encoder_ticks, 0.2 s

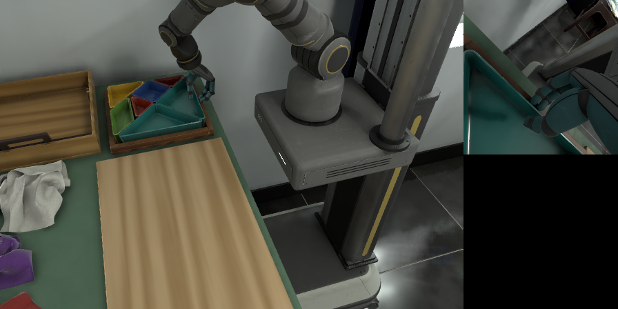R joints -17 39 -57 120 25 56 124, 308 -206 822, 32 0 -95, -95 0 -32, 17, tips 12 24 104, 20 53 105, 5 54 105. Torso joints 516. Base. Camera 473 723 1486, -20 -70 -69, -96 28 0
1855,2494,1396,3411,2337,2682,3462,17,12,24,104,20,53,105,5,54,105,516,0,0,2048

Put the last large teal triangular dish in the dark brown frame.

1843,2481,1382,3412,2326,2693,3467,18,13,23,104,20,55,105,5,54,105,516,0,0,2048
